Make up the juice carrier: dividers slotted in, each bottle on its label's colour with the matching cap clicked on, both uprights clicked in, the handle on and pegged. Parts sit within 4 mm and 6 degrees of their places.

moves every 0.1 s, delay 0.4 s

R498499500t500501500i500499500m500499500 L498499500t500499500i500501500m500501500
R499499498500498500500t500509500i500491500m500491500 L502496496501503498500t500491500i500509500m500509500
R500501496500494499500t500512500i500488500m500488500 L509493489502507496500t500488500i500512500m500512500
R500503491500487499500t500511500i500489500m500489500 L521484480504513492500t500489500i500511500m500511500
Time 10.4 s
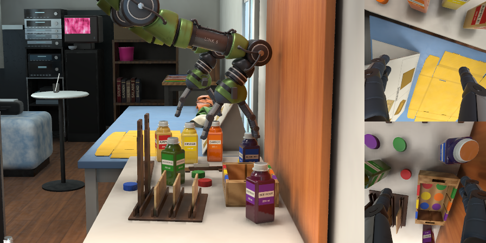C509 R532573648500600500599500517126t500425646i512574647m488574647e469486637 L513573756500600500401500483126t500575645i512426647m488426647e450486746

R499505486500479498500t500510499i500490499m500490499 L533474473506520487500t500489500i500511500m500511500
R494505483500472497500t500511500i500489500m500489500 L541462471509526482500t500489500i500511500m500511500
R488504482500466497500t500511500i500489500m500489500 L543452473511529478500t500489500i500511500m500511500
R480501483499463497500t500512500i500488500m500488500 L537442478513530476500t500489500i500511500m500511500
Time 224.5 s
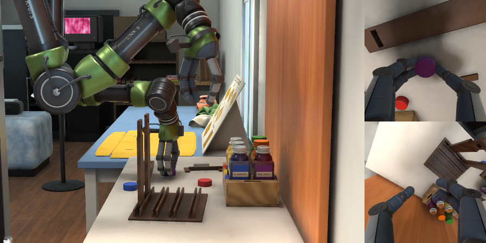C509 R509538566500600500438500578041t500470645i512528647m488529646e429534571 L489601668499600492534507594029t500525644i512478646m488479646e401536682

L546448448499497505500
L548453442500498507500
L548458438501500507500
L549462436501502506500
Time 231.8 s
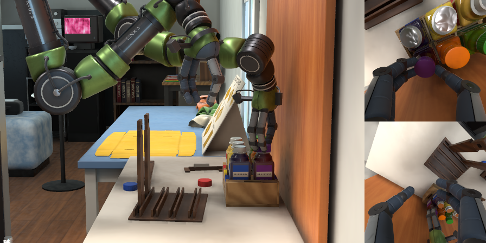C509 R509538566500600500438500578041t500470645i512528647m488529646e429534571 L549572605497600494552506585028t500524643i512478646m488479646e469505640

L499498501t500479492i500518493m500519493
Lt500493498i500507498m500507498
L499499501t500501500i500499500m500499500
Lt500502500i500498500m500498500
Lt500502500i500497500m500497500
Lt500503500i500496500m500496500
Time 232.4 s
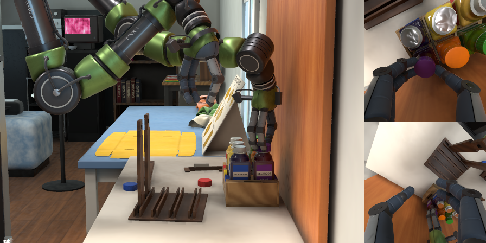C509 R509538566500600500438500578041t500470645i512528647m488529646e429534571 L549572605497600494552506585029t500524644i512478646m488479646e469505640

Lt500505501i500494500m500493500
Lt500506501
Lt500503501
Lt500500501
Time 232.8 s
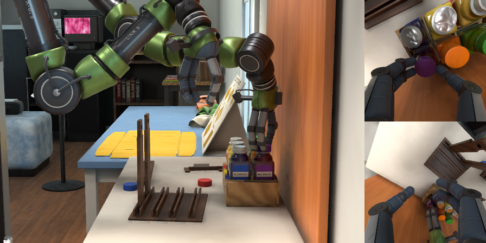C509 R509538566500600500438500578041t500470645i512528647m488529646e429534571 L549572605497600494552506585036t500528644i512474646m488475646e469505640

L498497501
L498489501
L498479502
L497474504503496499500
L493475510505493499500
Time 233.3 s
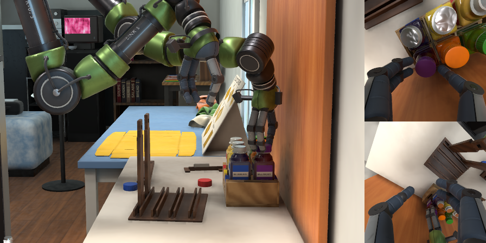C509 R509538566500600500438500578041t500470645i512528647m488529646e429534571 L549572605497600494552506585046t500532645i512470646m488469647e469505640

L484479524505489498500
L473483540502488499500
L462491557500489499500
L453499566497491500500
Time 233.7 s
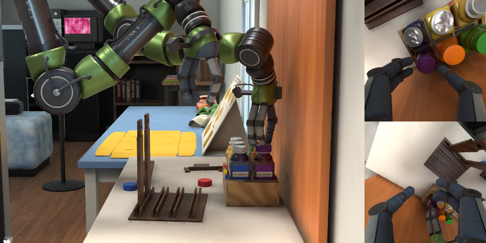C509 R509538566500600500438500578041t500470645i512528647m488529646e429534571 L549567606498600495551505586045t500532646i512469646m488469647e468506641

L448512569497493501500
L446524566497495501500
L447539558497496500500
L449551548498497499500
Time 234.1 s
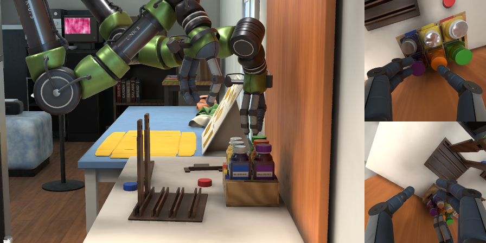C509 R509538566500600501438499578041t500470645i512528647m488529646e429534571 L541562617500600498541502591045t500532646i512469646m488469647e459517650

L456560534
L465561522499499500500
L476552511500500502500
L486538506500500503500
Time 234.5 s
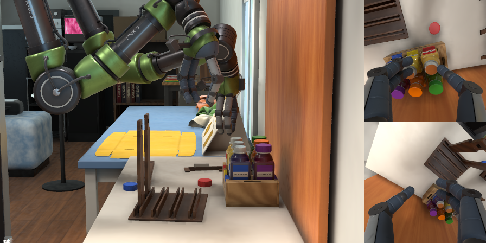C509 R508538566500600500438500578041t500470645i512528647m488529646e429534571 L525570637500600494535506593045t500532646i512469646m488469647e441530663

L493522502500500503500
hold
hold
hold
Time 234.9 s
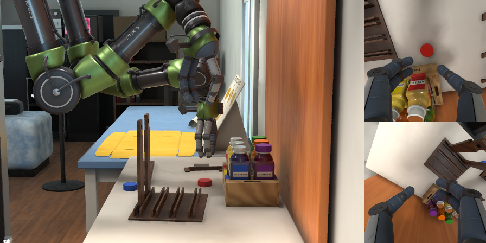C509 R508538566500600500438500578041t500470645i512528647m488529646e429534571 L515587644500600493534507594045t500532646i512469646m488469647e431534669

hold
L499507500t500504500i500497500m500497500
L500515500501501500500
L500522500t500503500i500497500
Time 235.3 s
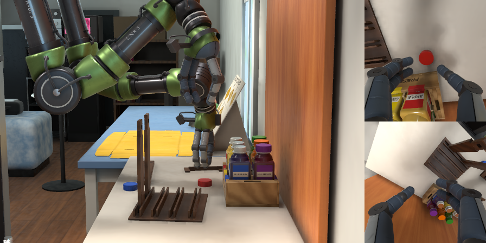C509 R509538566500600500438500578041t500470645i512528647m488529646e429534571 L514591644497600493534507594045t500532646i512469646m488469647e431534669

L500525500
L499524500
L499523500500500499500
L499518501
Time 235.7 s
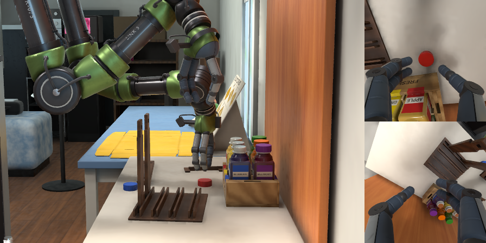C509 R509538566500600500438500578041t500470645i512528647m488529646e429534571 L514595644497600494535507594051t500535646i512467646m488467646e432534668

L499513501
hold
L499503500
hold
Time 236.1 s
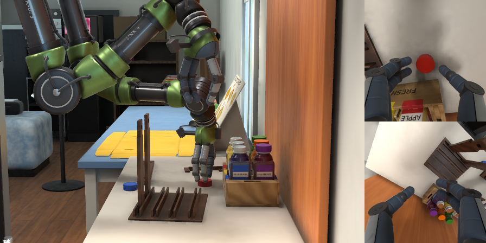C509 R509538566500600500438500578041t500470645i512528647m488529646e429534571 L514602644497600494535507593051t500535646i512466646m488467646e432533668

hold
Lt500496500i500504500m500504500
Lt500495500i500505500m500505500
Lt500495500
Lt500495500i500505500m500505500
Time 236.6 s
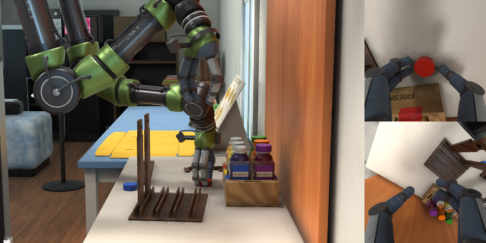C509 R508538566500600500438500578041t500470645i512528647m488529646e429534571 L514604644498600494535506593051t500535646i512466646m488467646e432533668

Lt500495500i500505500m500505500
Lt500495500i500505500m500505500
Lt500495500i500505500m500505500
Lt500495500i500505500m500505500
Lt500499500i500501500m500505500
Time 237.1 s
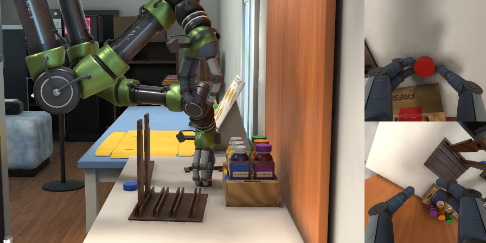C509 R509538566500600500438500578041t500470645i512528647m488529646e429534571 L514604644498600494535506593041t500530646i512472646m488472647e432533668

Lt500492498i500505499m500505499
Lt500484494i500511496m500511496
Lt500477491i500516494m500515494
L500498500t500479492m500516494
